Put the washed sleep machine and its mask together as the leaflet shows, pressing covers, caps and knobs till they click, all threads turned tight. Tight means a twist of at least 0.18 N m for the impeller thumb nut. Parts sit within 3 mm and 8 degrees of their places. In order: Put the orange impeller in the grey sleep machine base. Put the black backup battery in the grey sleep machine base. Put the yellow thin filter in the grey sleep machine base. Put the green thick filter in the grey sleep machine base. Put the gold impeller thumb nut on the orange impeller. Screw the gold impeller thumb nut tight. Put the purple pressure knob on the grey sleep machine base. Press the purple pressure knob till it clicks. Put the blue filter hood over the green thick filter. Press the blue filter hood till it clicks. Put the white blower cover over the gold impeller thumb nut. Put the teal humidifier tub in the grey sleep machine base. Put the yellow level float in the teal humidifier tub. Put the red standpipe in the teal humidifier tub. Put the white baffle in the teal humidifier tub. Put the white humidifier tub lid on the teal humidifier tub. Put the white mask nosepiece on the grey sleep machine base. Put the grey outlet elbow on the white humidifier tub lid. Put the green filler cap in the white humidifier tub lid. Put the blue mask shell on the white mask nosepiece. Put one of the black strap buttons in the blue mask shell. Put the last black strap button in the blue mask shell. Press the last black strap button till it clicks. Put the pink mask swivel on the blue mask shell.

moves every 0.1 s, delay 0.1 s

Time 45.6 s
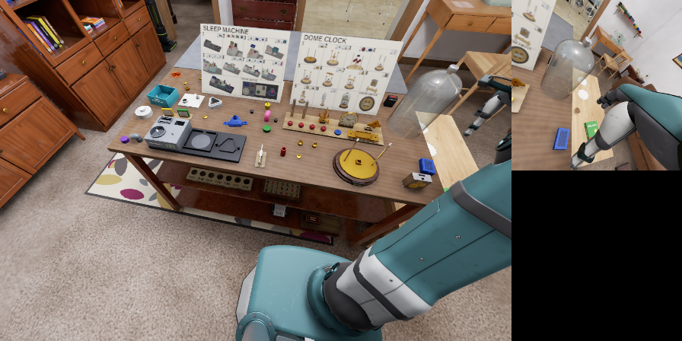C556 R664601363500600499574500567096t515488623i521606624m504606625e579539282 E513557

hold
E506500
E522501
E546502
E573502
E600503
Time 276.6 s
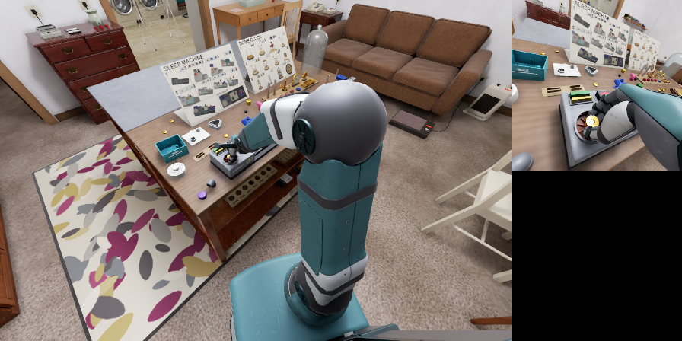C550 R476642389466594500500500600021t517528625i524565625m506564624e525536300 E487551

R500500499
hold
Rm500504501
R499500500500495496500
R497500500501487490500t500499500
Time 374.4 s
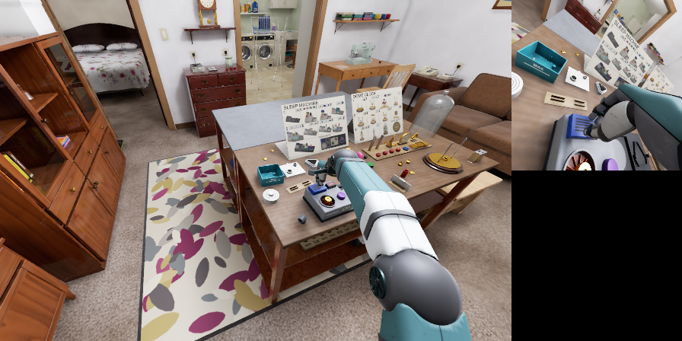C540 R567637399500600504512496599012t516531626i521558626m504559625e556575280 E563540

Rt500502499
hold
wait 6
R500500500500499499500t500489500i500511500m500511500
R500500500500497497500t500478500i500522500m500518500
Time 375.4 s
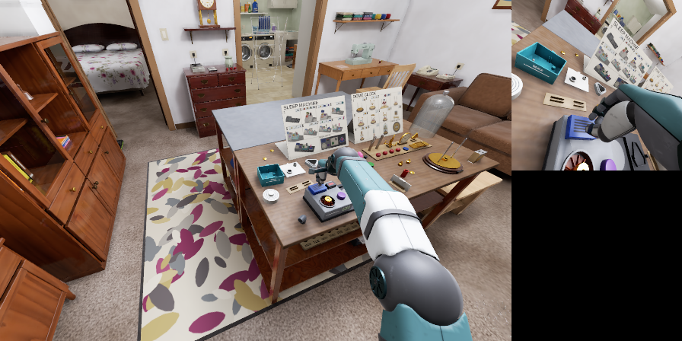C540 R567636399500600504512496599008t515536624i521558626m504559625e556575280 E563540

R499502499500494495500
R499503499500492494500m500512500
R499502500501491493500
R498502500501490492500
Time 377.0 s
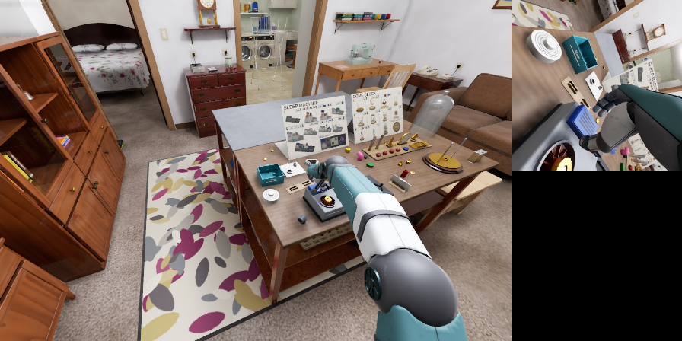C540 R566642400536592516462499592051t515513624i521580626m504580625e554574280 E563540

R501508500500500500500
R500505500
hold
hold
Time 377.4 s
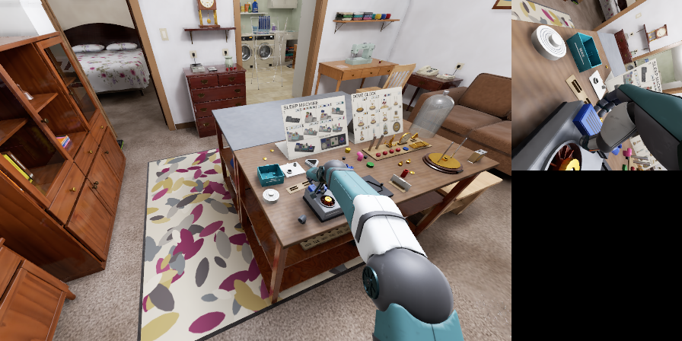C540 R566645400537592516461500592051t515514624i521580626m504580625e554575281 E563540

hold
Rt500505501i500495500m500495500
hold
Rt500505500i500495500m500495500
Rt500501500i500494500m500495500
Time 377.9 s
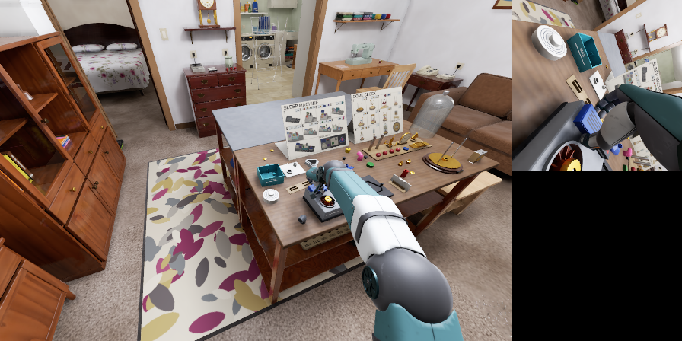C540 R566645400537592516461500592043t515517625i521576626m504576625e554575281 E563540

Rt500500499i500494500m500495500
Ri500494500m500495500
Rt500506499i500497499m500499499
R501500499t501517497i500491497m500496498
Rt502526494i500485495m500493497
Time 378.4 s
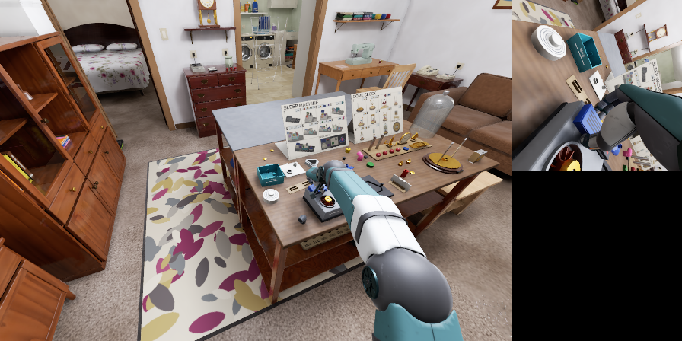C540 R566645400537592516461500592039t515517624i521571626m504572626e554575281 E563540

Rt502527493i500483495m500492497
Rm500491498
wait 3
R500498499
R500497500
R500497500
R500496499
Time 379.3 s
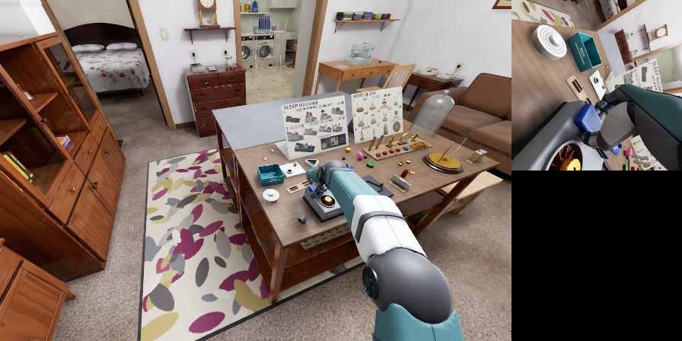C540 R566645400537592515461500592036t516520624i522571625m504572625e554575280 E563540

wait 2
Rt500513498i499491499m500495499
Rt499500500i499500500m500499500
Rt500498500i500502500m500502500
R500497500t500496500i500504500m500504500
Rt500494500i501507500m500508500
Ri500506500m500507500
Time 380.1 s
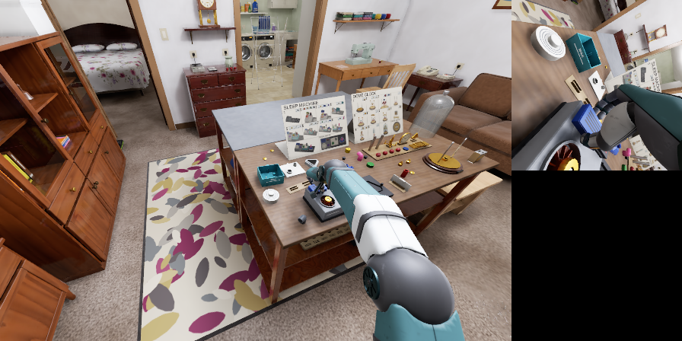C540 R566644400537592516461499592042t516517624i521574625m504574626e554575280 E563540

Rt500498500
R500500499m500501499
Rt500501500
R500498500
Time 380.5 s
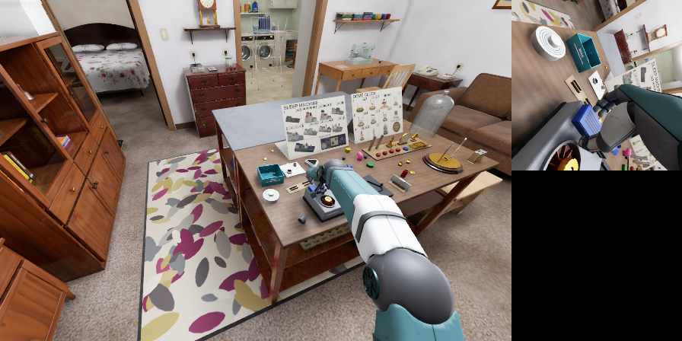C540 R566644400537592516461500592052t516513624i521579625m504580625e554575280 E563540

R500495500
R500489499
R500484499
R500480500
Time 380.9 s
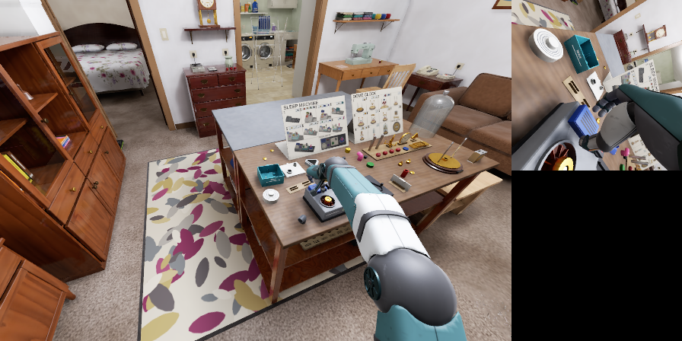C540 R566641400537592516461499592051t516513624i521580625m504580625e554574280 E563540

R500481500
R501484500
R501489499
hold
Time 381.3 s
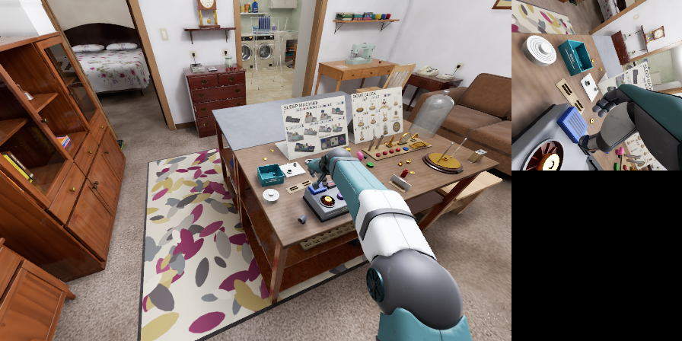C540 R566634400537592516461500592051t516513624i521580625m504580625e554573279 E563540

R500499500
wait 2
Ri500502500
Rt499494501i500508501m501504501
Rt499485501i501515501m501513501
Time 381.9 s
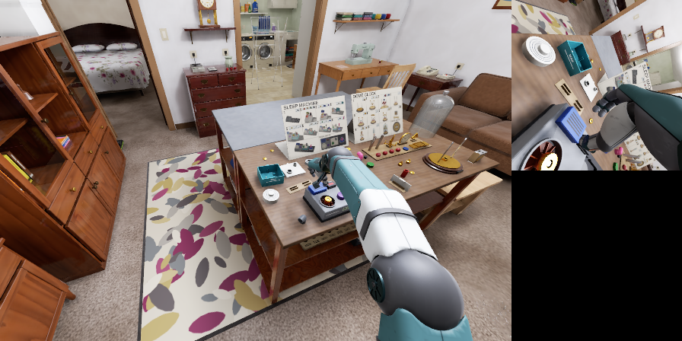C540 R566633400537592516461500592052t516513624i521580625m504580625e554572279 E563540

Rt500479499i502522499m502521501
Rt500481498i502515499m502521500
Ri502510498m502514499
Rm501506499
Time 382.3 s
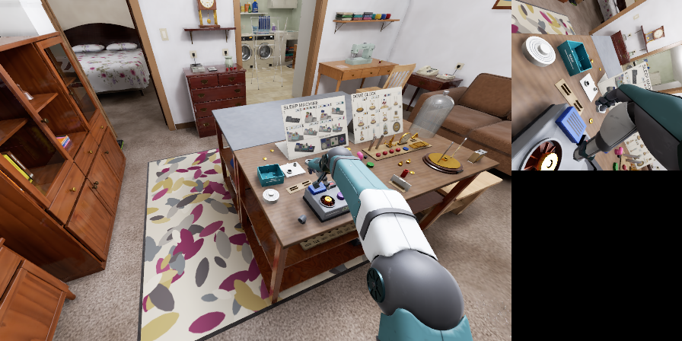C540 R566633400537592516461500592093t515493624i523602625m506600626e554572279 E563540

hold
hold
B502500503
B507500511
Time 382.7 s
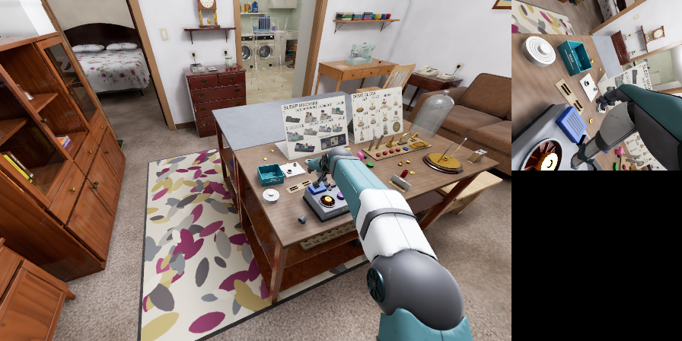C540 R566633400537592516461500592096t515488623i524605625m507606626e554572279 E563540

B515500523
R499500500 B523501536
B531501547
R499500501 B537502556
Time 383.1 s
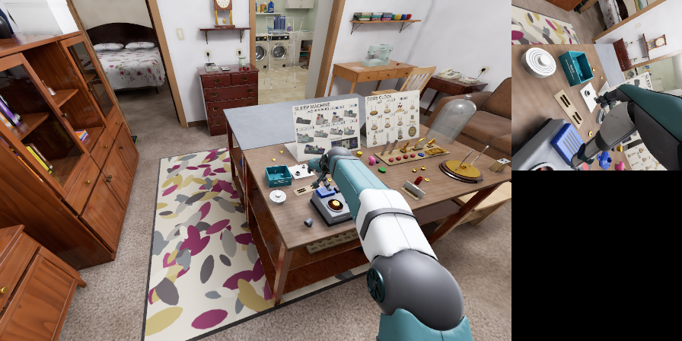C540 R566633400536592516461500592096t515488623i524605625m507606626e554572278 E563540

B542502564
R499500500 B546503570
B549503575
B550504577
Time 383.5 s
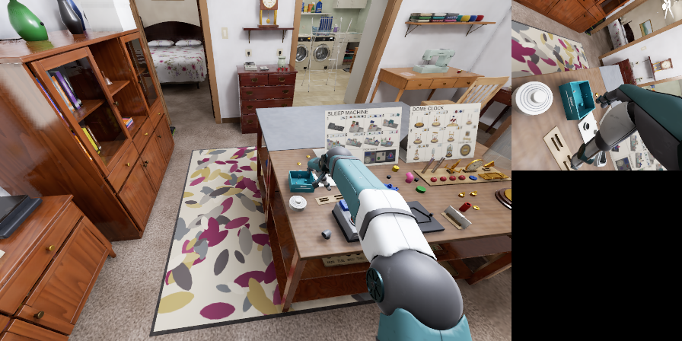C540 R565633400536592516461500592096t515488623i524605625m507606626e553573277 E563540

B550504577
R499500500 B549504574
B547503569
B543503564
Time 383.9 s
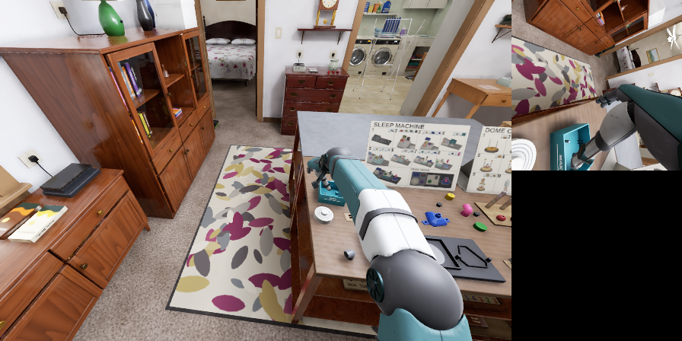C540 R565633400536592516461500592096t515488623i524605625m507606626e553572277 E563540

B538502557
B532502548
R501500500 B525501538
B517501526
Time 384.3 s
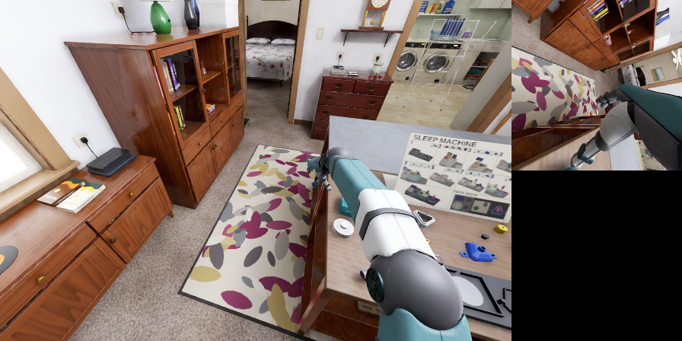C540 R565633400536592516461500592096t515488623i524605625m507606626e553573278 E563540

R501499499 B509501513
R501499499
R501499499
hold
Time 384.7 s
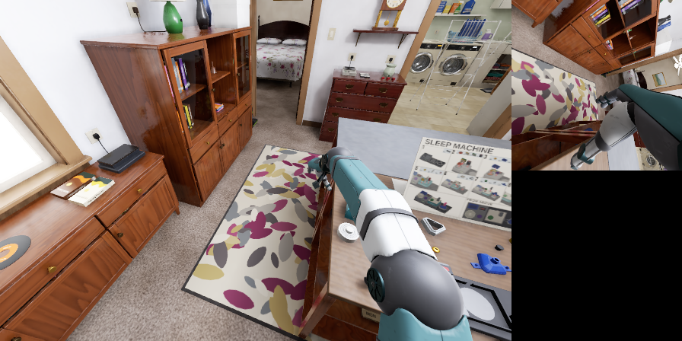C540 R566633400537592516461500592096t515488623i524605625m507606626e554573279 E563540

hold
B500500500 E498500
E484503
E456508
E422513
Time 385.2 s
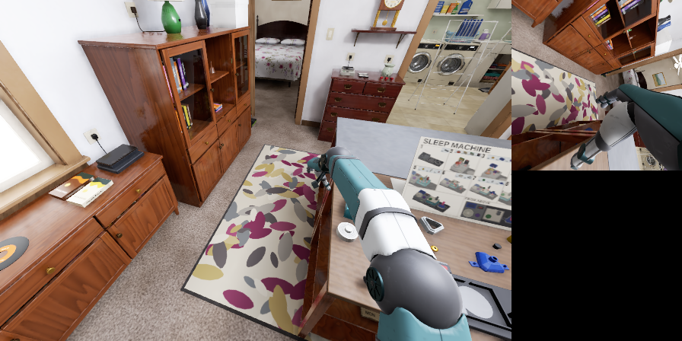C540 R564633401536592516460500592096t515488623i524605625m507606626e553572280 E562540

E391518
E370522
E363523
E370522
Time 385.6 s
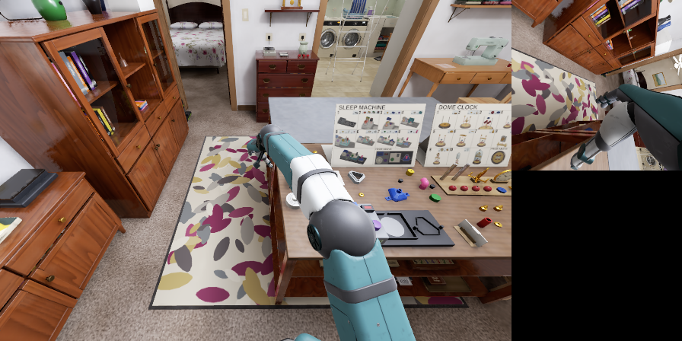C544 R493632413527592529427500569096t515488623i524605625m507606626e531571297 E539544

E391518
E423513
hold
hold
